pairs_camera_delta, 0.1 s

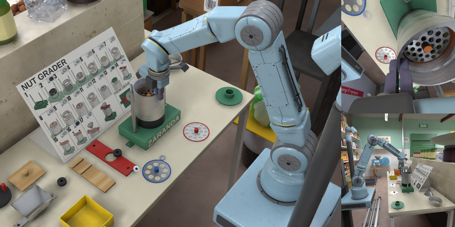R -36 -59 1350, 0 71 70, -68 -52 52, 3. Base. Camera 1091, 0 -71 -70

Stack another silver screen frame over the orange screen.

position x=+0 y=+0 z=+0 rotation rx=+0.0 ry=-0.1 rz=+0.1 grip=+15 | base forward=+0 left=+0 turn_left=+0.0
